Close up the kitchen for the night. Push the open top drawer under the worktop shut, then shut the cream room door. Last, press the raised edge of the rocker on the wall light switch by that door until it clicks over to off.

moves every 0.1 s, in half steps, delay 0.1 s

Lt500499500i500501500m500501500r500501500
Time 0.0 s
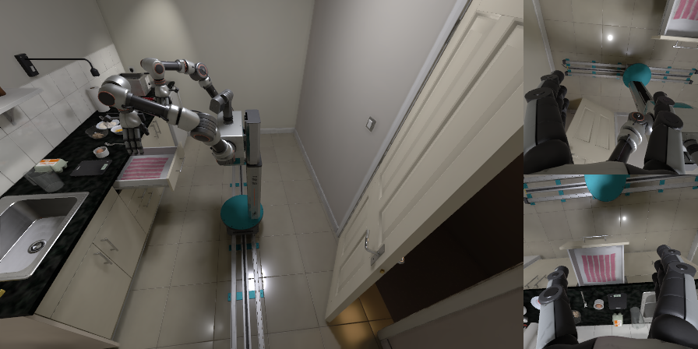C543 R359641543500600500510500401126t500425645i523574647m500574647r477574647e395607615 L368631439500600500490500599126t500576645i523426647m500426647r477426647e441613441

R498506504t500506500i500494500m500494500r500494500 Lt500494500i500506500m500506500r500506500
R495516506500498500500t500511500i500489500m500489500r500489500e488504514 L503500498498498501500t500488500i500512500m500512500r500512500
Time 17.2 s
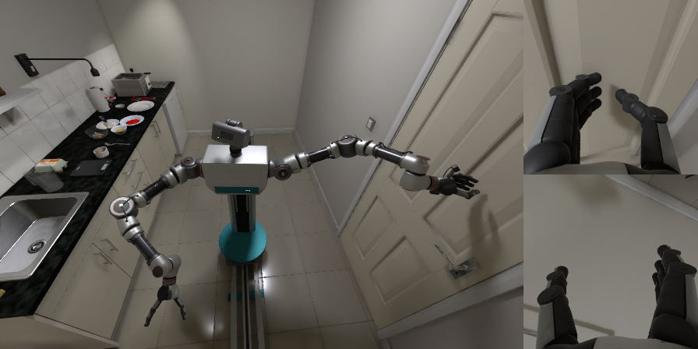C543 R399778304499564423587539531126t500424645i523574646m500574646r477574647e344696392 L715645390599504486486499401019t500516645i523478649m500479650r477480649e618651469

L450518596500490510500r500504498
L468524604500490510500m500502499
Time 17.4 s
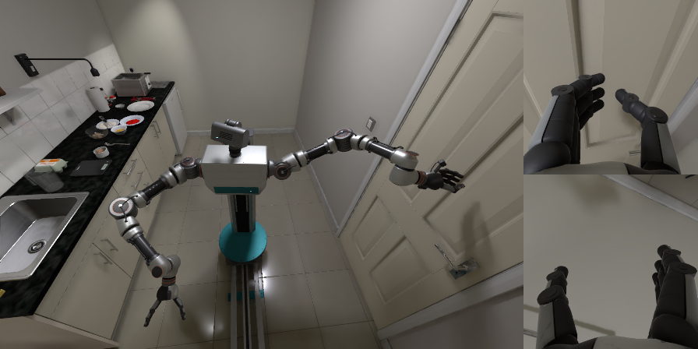C543 R399778304499564423587538531126t500424645i523574646m500574646r477574647e343696392 L707646399599506490490498401015t500516645i523484647m500484648r477484647e616648479

L479524608500492510500
L482522609500492510500
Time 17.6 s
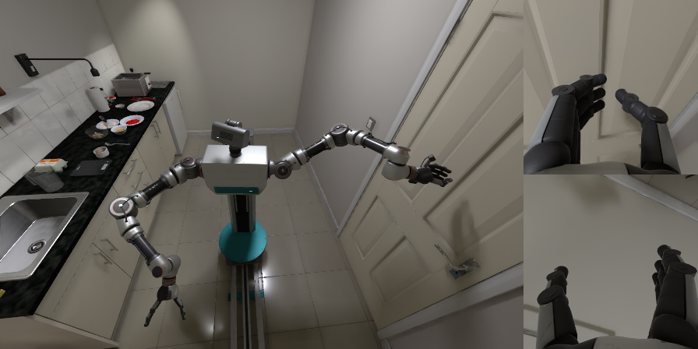C543 R399778304499564423587539531126t500424645i523574646m500574646r477574647e343696392 L705649410599509492493498400014t500516645i523485647m500485647r477485647e612647488

L482522609499492508500
L485524606499492508500
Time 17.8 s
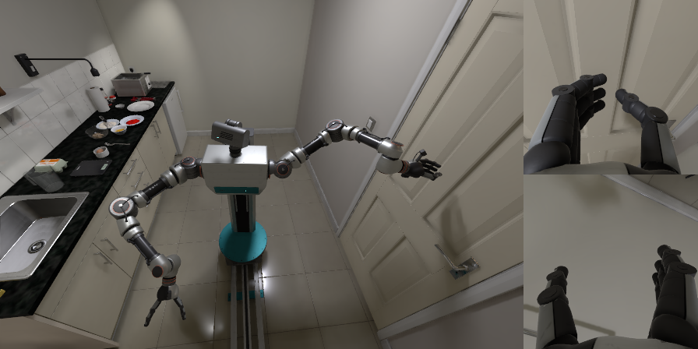C543 R399778304499564423587538531126t500424645i523574646m500574646r477574647e343696392 L703651422599512495495498400014t500516645i523485647m500485647r477485647e608646498

L488524607502492509500
L488522607502492509500e465526577
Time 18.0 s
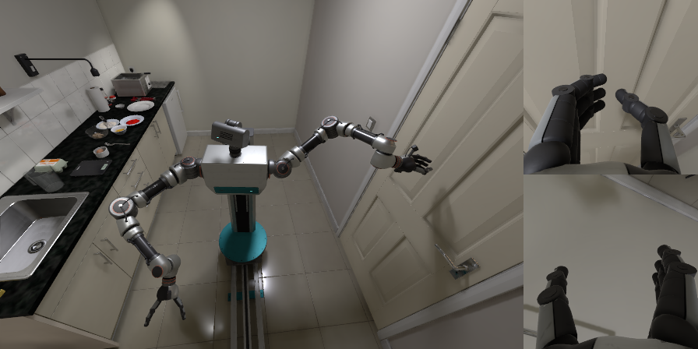C543 R399778304499564423587538531126t500424645i523574646m500574646r477574647e343696392 L701654434599514497498497400014t500516645i523485647m500485647r477485647e604645506

L485520606499492508500e479562581
L488522607499492508500e485586579
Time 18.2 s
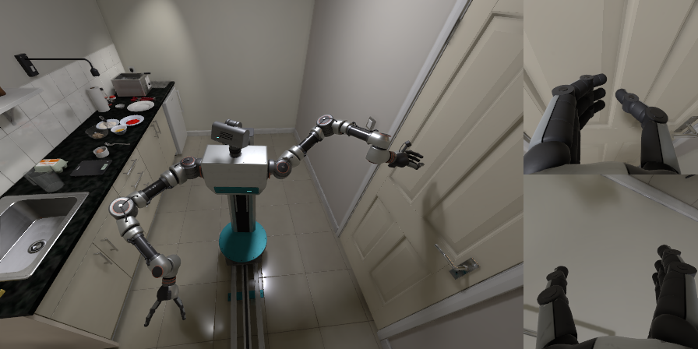C543 R399778304499564423587538531126t500424645i523574646m500574646r477574647e343696392 L700656446599517500501497400014t500516645i523485647m500485647r477485647e600648515

L490524606500492507500e483592570
L488522604500492507500e481598562
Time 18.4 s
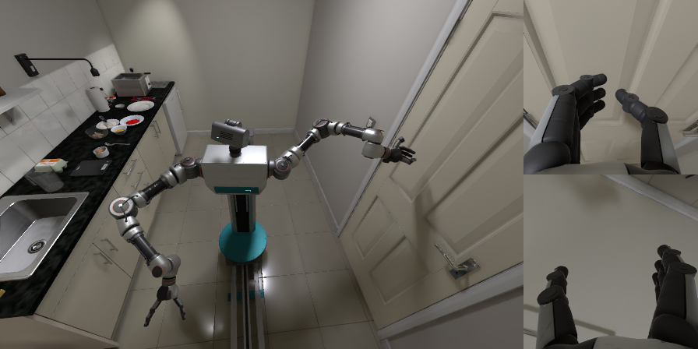C543 R399778304499564423587539531126t500424645i523574646m500574646r477574647e344696392 L698659458598520503503497400014t500516645i523485647m500485647r477485647e598657524

L486520604499492508500e481600552
L486520604499492508500e481602542
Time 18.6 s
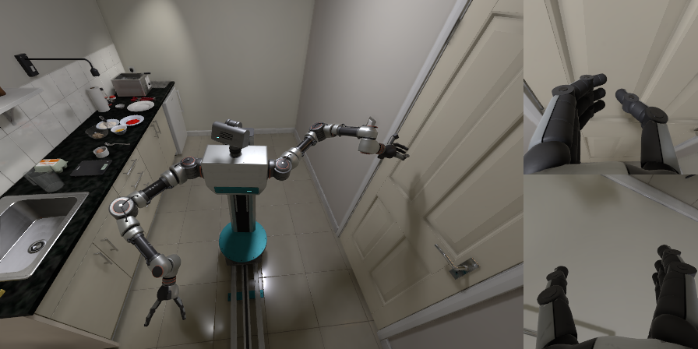C543 R399778304499564423587539531126t500424645i523574646m500574646r477574647e343696392 L697661469597522505506497400014t500516645i523485647m500485647r477485647e595668531

L487522605500492507500e481604532
L490522606500492507500e481600524
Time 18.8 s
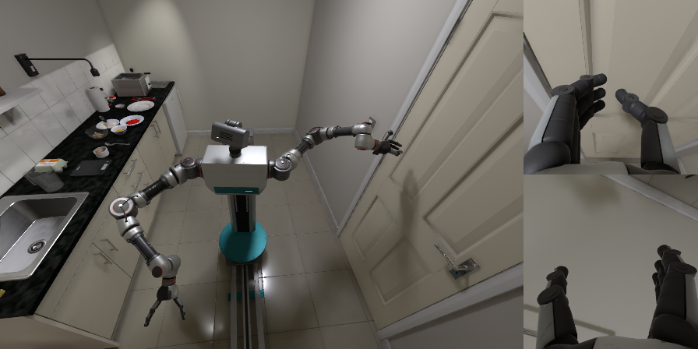C543 R399778304499564423587539531126t500424645i523574646m500574646r477574647e343696392 L695663481596525508509497400014t500516645i523485647m500485647r477485647e593679536

L490520606500492507500e482598516
L487522605500492507500e490602500
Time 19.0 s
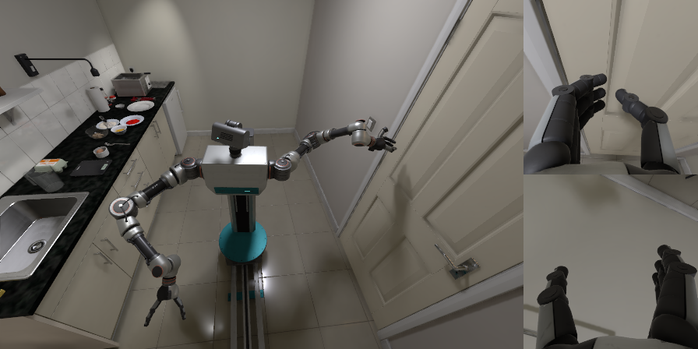C543 R399777304499564423587539531126t500424645i523574646m500574646r477574647e343696393 L694665492596528510511497401014t500516645i523485647m500485647r477485647e591691539

L487524605499492506500e494602489
L488522604499492506500e498588481
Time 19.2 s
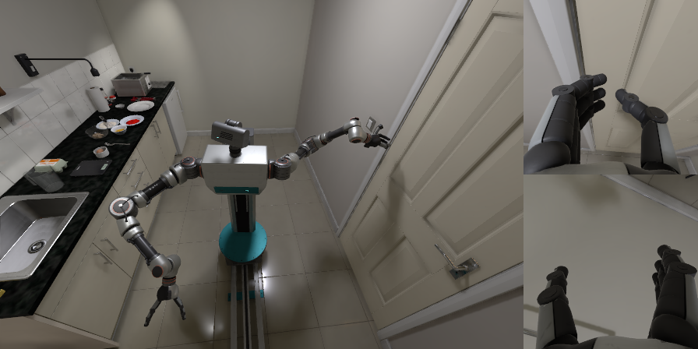C543 R399778304499564423587539531126t500424645i523574646m500574646r477574647e344696392 L692668504595530513514497401014t500516645i523485647m500485647r477485647e589702539

L487522605500492507500e498570481
L487520605500492507500e500558480
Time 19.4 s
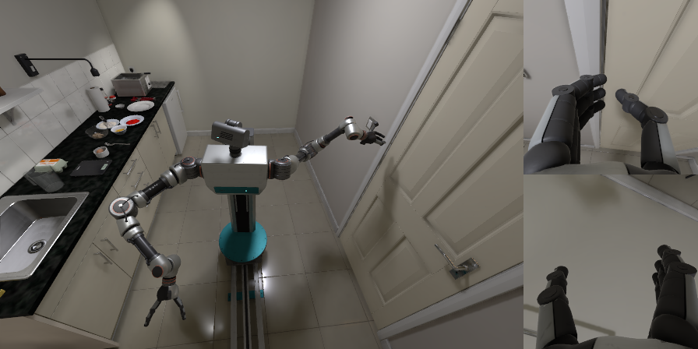C543 R399778304499564423587539531126t500424645i523574646m500574646r477574647e344696392 L691671516593532515516497401014t500516645i523485647m500485647r477485647e589712537

L487520605500492507500e500544483
L488520604500492507500e499530488
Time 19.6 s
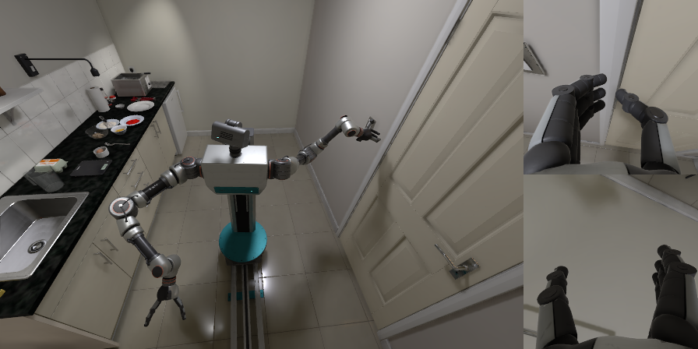C543 R399778304499564423587539531126t500424645i523574646m500574646r477574647e344696392 L689673527592535517519498402014t500516645i523485647m500485647r477485647e589719535

L487520605499492506500e498524491
L490518606499492506500e510520483
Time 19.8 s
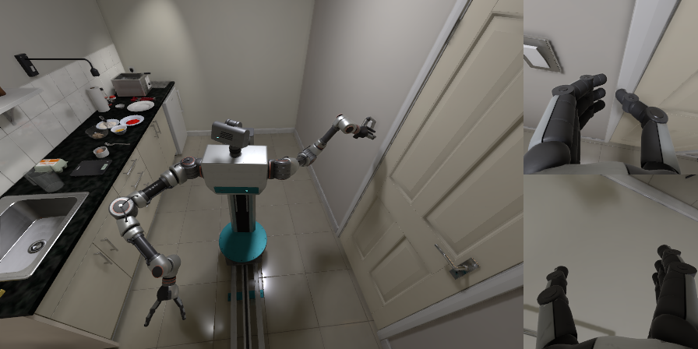C543 R399778304499564423587539531126t500424645i523574646m500574646r477574647e344696392 L688676539591538519521498402014t500516645i523485647m500485647r477485647e588722534

L492518606500492507500e522514473
L500516606500492507500e520498483
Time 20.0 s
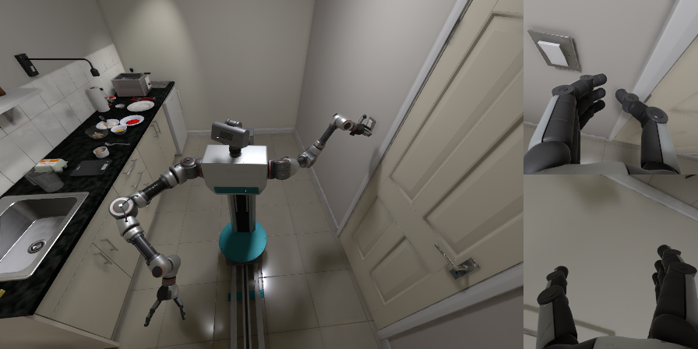C543 R399778304499564423587539531126t500424645i523574646m500574646r477574647e344696392 L686678551589540521524498403014t500516645i523485647m500485647r477485647e589725532

L506514604500490507500e505480506
L510506593501490504500e497466520
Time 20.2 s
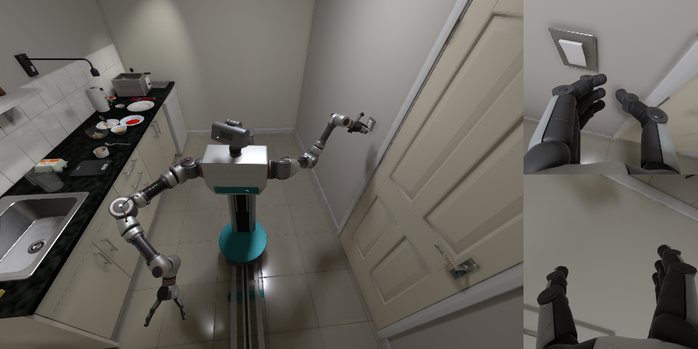C543 R399778304499564423587539531126t500424645i523574646m500574646r477574647e344696392 L686680563587543523526499403014t500516645i523485647m500485647r477485647e592725530

L510502580501492504500e497462520
L511498557
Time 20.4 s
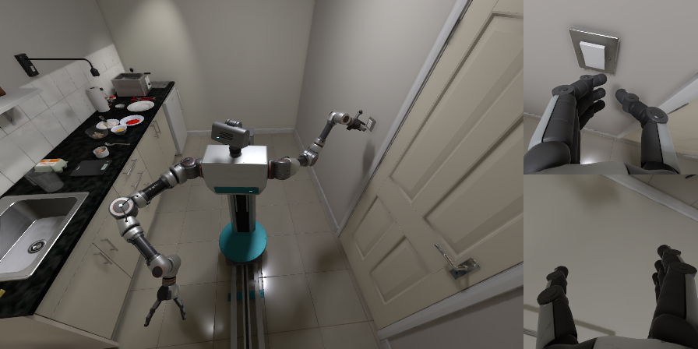C543 R399778304499564423587539531126t500424645i523574646m500574646r477574647e344696392 L687681572586544526529499404014t500516645i523485647m500485647r477485647e591721532

L510498533501496502500
L505496514
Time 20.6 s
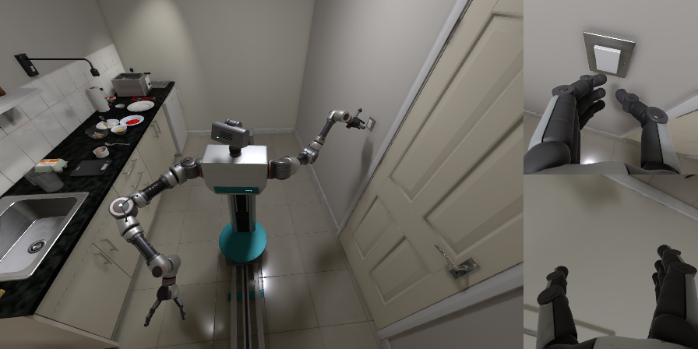C543 R399778304499564423587539531126t500424645i523574646m500574646r477574647e344696392 L689681578585545526530500405014t500516645i523485647m500485647r477485647e591718534

hold
L500498500
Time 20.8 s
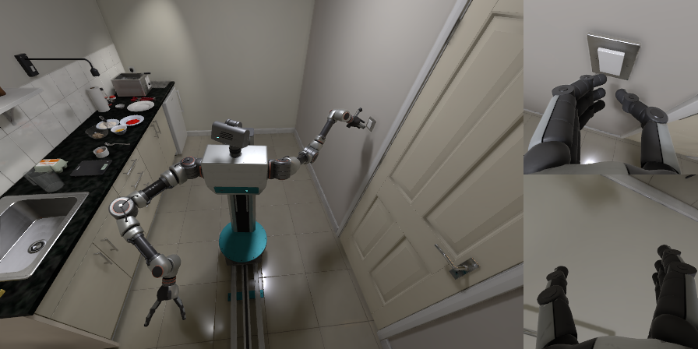C543 R399778304499564423587539531126t500424645i523574646m500574646r477574647e344696392 L689681579585546527531500405014t500516645i523485647m500485647r477485647e591716534

hold
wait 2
L501498502
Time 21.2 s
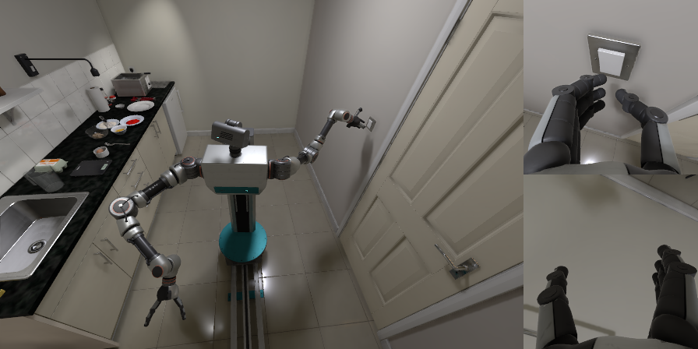C543 R399778304499564423587539531126t500424645i523574646m500574646r477574647e344696392 L689681579585545528531500405014t500516645i523485647m500485647r477485647e591716534

L500498503
hold
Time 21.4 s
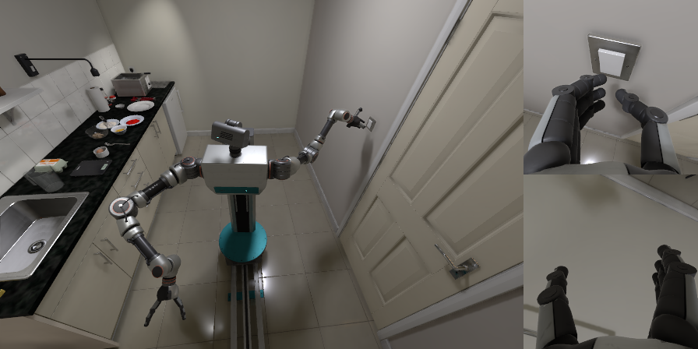C543 R399778304499564423587539531126t500424645i523574646m500574646r477574647e344696392 L689680579585545528531500405014t500516645i523485647m500485647r477485647e591716534

hold
hold
L511500502
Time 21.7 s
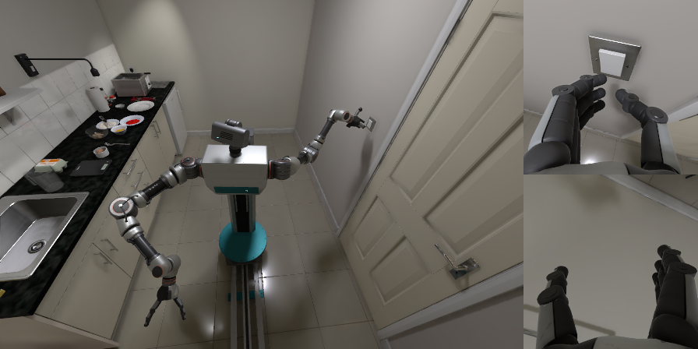C543 R399778304499564423587539531126t500424645i523574646m500574646r477574647e344696392 L689680579585545528531500405014t500516645i523485647m500485647r477485647e591716535

L524500502
L534500502
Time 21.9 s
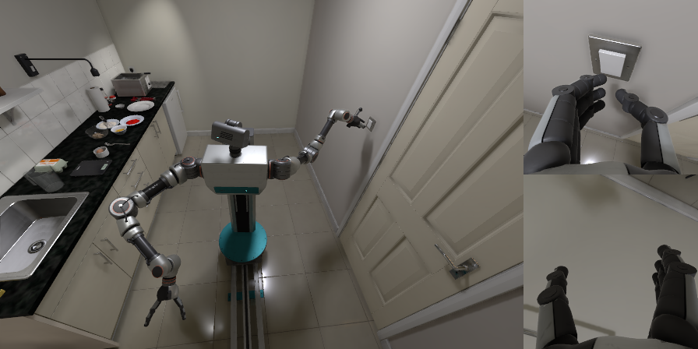C543 R399778304499564423587539531126t500424645i523574646m500574646r477574647e344696392 L690680580585545528531500405014t500516645i523485647m500485647r477485647e591715535

L538500501
L534500502
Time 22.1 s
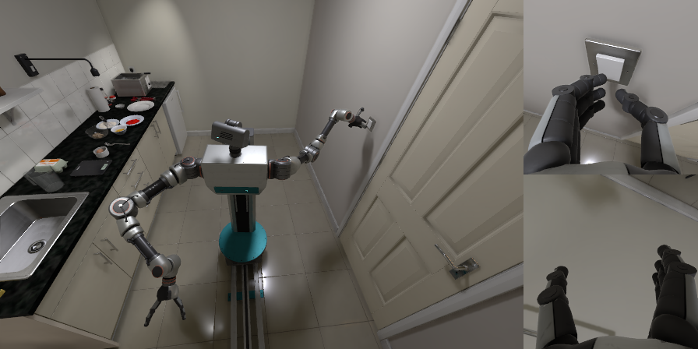C543 R399778304499564423587539531126t500424645i523574646m500574646r477574647e344696392 L693681580585546528531500405014t500516645i523485647m500485647r477485647e593713534

L527500502
L524498502
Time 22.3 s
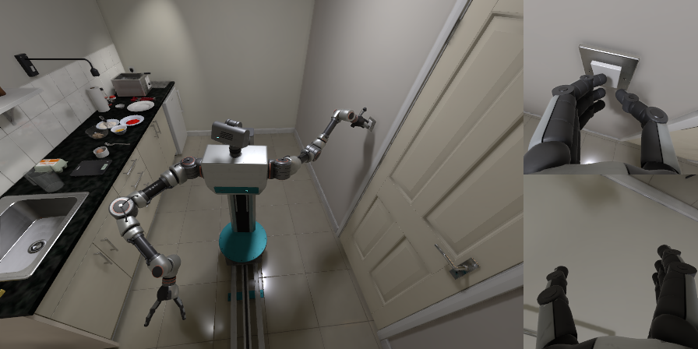C543 R399778304499564423587539531126t500424645i523574646m500574646r477574647e344696392 L697681580585546528531500405014t500516645i523485647m500485647r477485647e594711533

L523498500
L522502499
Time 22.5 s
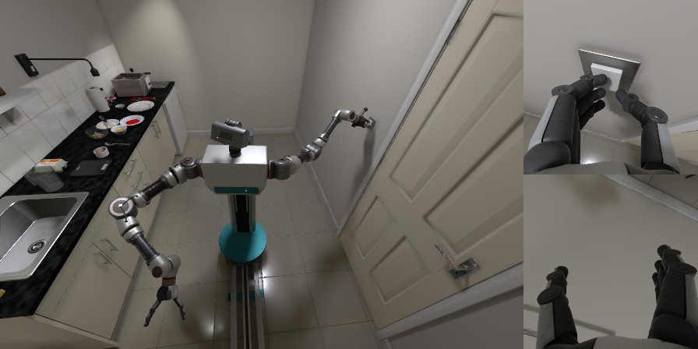C543 R398778304499564423587538531126t500424645i523574646m500574646r477574647e344696392 L699680581585545528531500405014t500516645i523486646m500485647r477485647e595709533

hold
Li500499502
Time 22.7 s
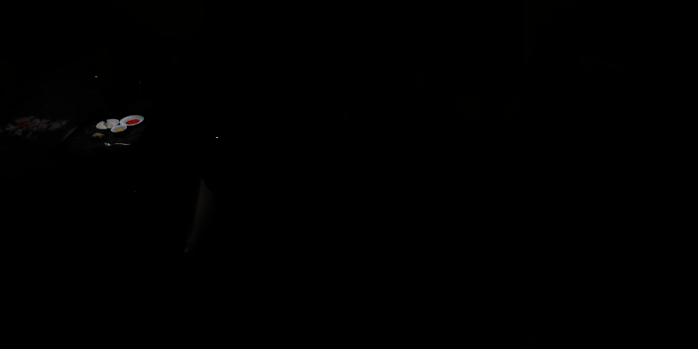C543 R398778304499564423587538531126t500424645i523574646m500574646r477574647e344696392 L700680581585545528532500405014t500516645i523486645m500485647r477485647e595708533

hold
L513506498t500503500i500496503m500498500r500497500
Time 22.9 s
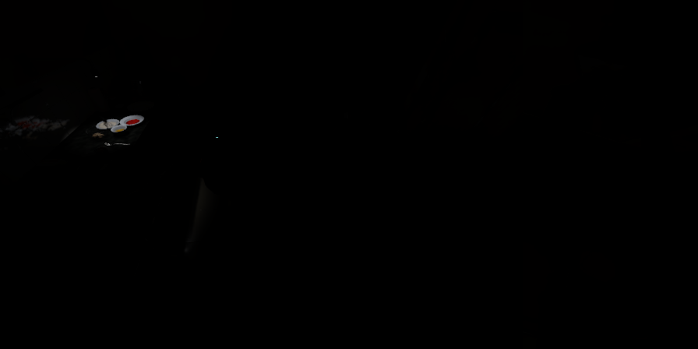C543 R398778304499564423587538531126t500424645i523574646m500574646r477574647e344696392 L700680581585545528532500405014t500516645i523486645m500485647r477485647e595709533

L505506496t500509500i500489503m500492500r500492500e504504495
L492506493t500514500i500481503m500486500r500486500
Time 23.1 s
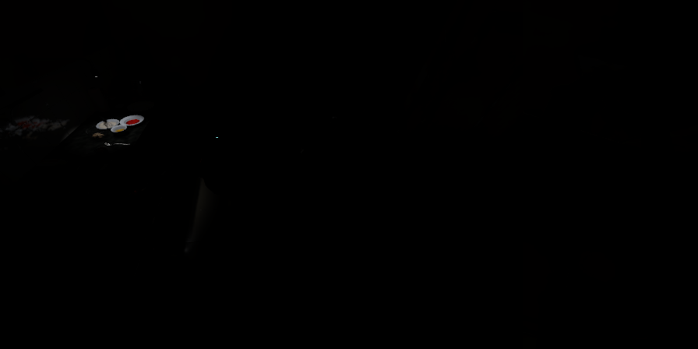C543 R398778304499564423587538531126t500424645i523574646m500574646r477574647e344696392 L700680581585545529532500405014t500517645i523485645m500485647r477485647e595709533

L467506490t500518500i500478502m500483500r500483500
L439500486t500519500i500477499m500481500r500481500
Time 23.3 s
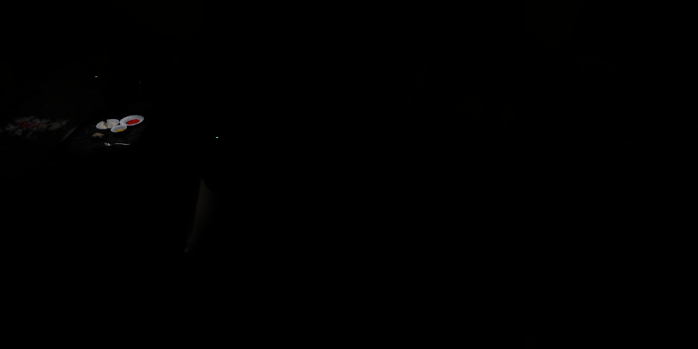C543 R399778304499564423587539531126t500424645i523574646m500574646r477574647e343696392 L699680579585545528531500405026t500523645i523478648m500479647r477479647e596710532

L417498480t500520500i500482499m500481500r500481500e473548508
L409498476t500520500i500484499m500481500r500481500e484556492
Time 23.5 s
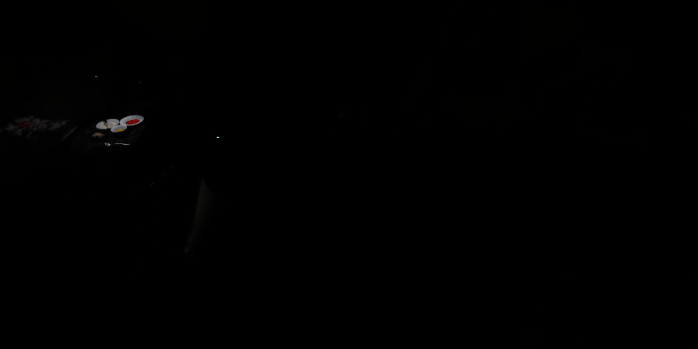C543 R399778304499564423587539531126t500424645i523574646m500574646r477574647e344696392 L693681578585545528531500405047t500533645i523464648m500468647r477468647e593715534

L418502477t500521499i500485499m500481499r500481499e492552483
L432504479t500519499i500483499m500481499r500481499e502540479
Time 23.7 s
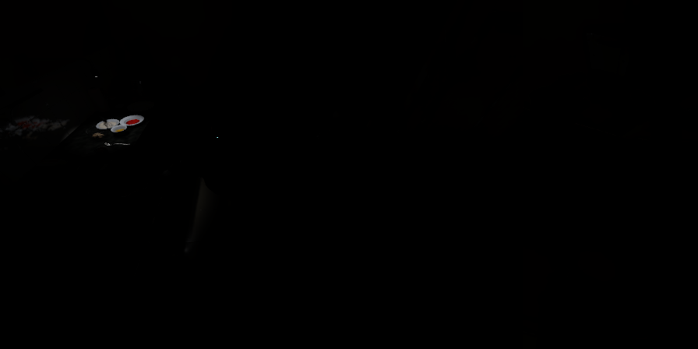C543 R398778304499564423587538531126t500424645i523574646m500574646r477574647e344696392 L683680576585545528531500405069t500544646i523454647m500457647r477457647e591721533

L450502487t500521499i500484499m500481499r500484499e502524486
L468500491t500518500i500486500m500483500r500481500
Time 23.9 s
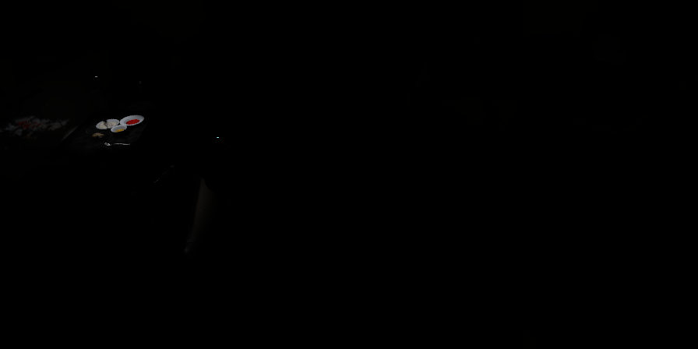C543 R399778304499564423587539531126t500424645i523574646m500574646r477574647e344696392 L676680573585545528531500405091t500555645i523445647m500446647r477446647e591726531

L485500496t500516500i500487500m500490501
Lt500509500i500491500m500493500r500491500
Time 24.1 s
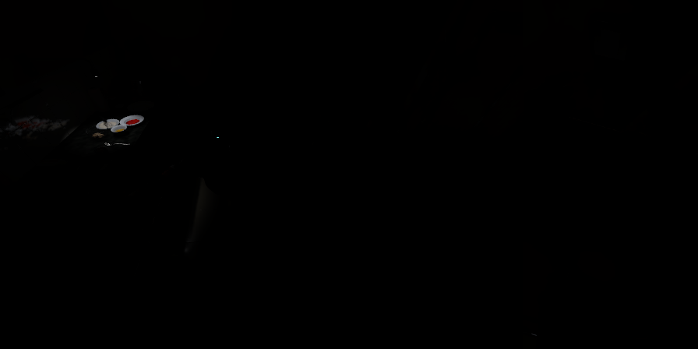C543 R399778304499564423587539531126t500424645i523574646m500574646r477574647e344696392 L672680572585545528531500405115t500566645i523435647m500434647r477435647e590727530

L500500500t500505500m500496500
hold
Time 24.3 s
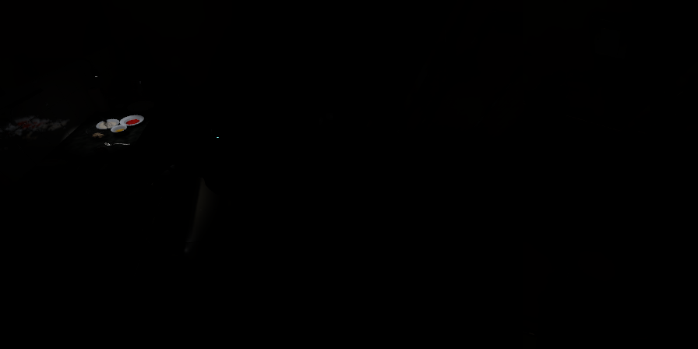C543 R399778304499564423587539531126t500424645i523574646m500574646r477574647e344696392 L671681572585545528531500405126t500574645i523427647m500429647r477427646e590727530

hold
hold
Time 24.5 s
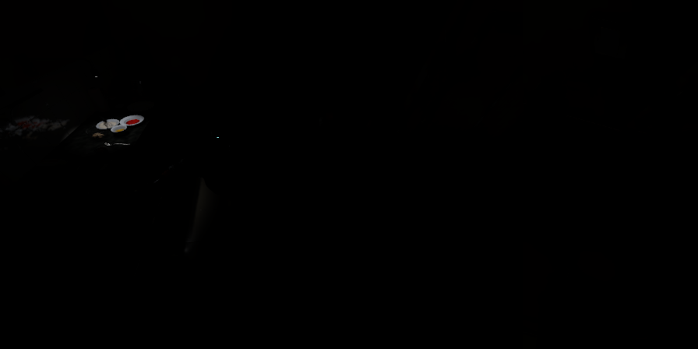C543 R399778304499564423587539531126t500424645i523574646m500574646r477574647e344696392 L671681572585545528531500405126t500575645i523426647m500426647r477426646e590727530

hold
hold
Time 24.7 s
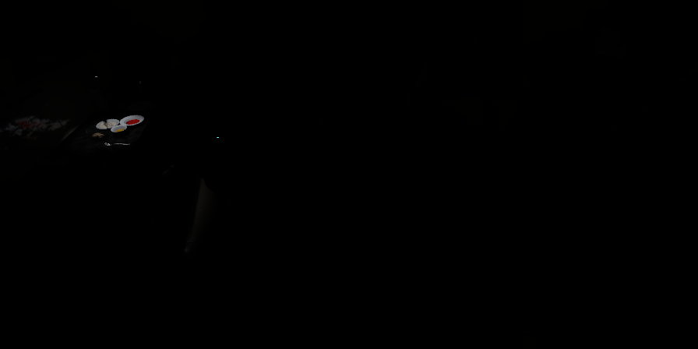C543 R399778304499564423587539531126t500424645i523574646m500574646r477574647e344696392 L671680572585545528531500405126t500576645i523426647m500426647r477426646e590727530

hold
hold
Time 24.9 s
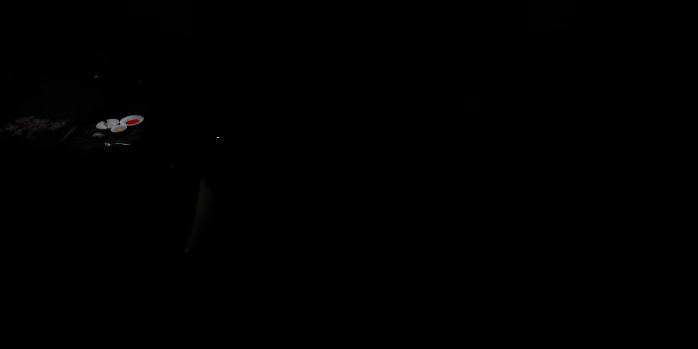C543 R399778304499564423587539531126t500424645i523574646m500574646r477574647e344696392 L671680572585545528531500405126t500576645i523426647m500426647r477426646e590727530

hold
hold
